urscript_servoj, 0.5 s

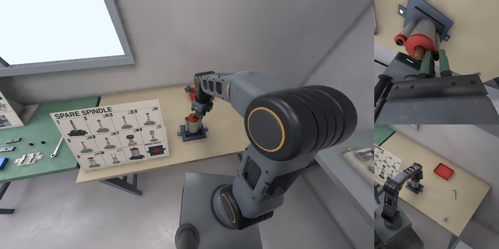R joints -21 9 112 0 60 144, 426 142 156, 0 0 -100, 84 -55 0, 14. Torso joints 465. Base. Head 5 54. Camera 13 173 633, 58 5 -81, 9 -100 0
servoj([-0.3689, 0.1536, 1.9468, 0.0002, 1.0415, 2.5208])
rq_move(216)
set_torso([0.465])
set_base([0.000, 0.000, 0.0000])
set_head([0.0900, 0.9459])

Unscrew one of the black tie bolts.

servoj([-0.3697, 0.1523, 1.9459, -0.0008, 1.0448, 2.9206])
rq_move(255)
